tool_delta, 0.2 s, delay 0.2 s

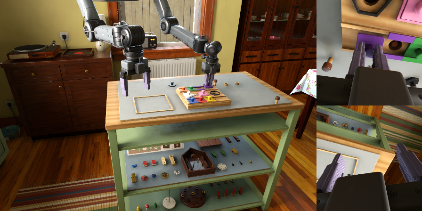R -92 336 805, 0 100 0, -78 0 -63, 94. L 294 465 1205, -3 99 11, -98 -1 -19, 18. Base. Camera 542, 0 45 89, 100 1 0

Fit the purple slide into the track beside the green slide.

R501500500 L501500505500500500496 B500500500
